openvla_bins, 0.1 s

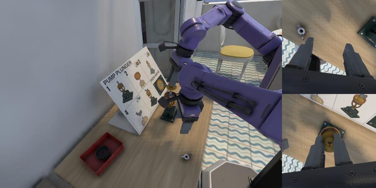R 133 -55 616, -25 80 55, -14 -59 80, 21. L 156 109 529, 2 74 68, 0 -68 74, 59. Base. Camera 547, -10 -79 -60

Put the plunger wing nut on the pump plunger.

128 129 128 128 128 128 0 131 145 126 124 117 115 161 128 128 128
